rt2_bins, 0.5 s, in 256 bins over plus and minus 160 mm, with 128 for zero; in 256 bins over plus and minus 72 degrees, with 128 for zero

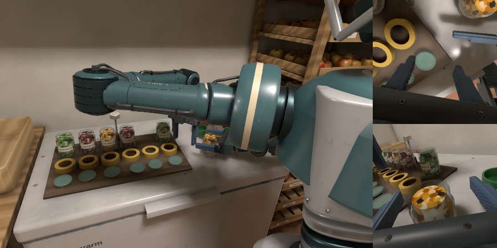R 342 368 58, 8 99 -11, 100 -8 0, 110. L 238 416 104, 1 0 -100, -22 -97 0, 63. Base. Camera -413 219 506, 85 25 -45, 31 -95 5

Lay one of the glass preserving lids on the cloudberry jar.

0 128 128 128 128 128 128 0 106 143 93 128 128 147 109 128 128 128
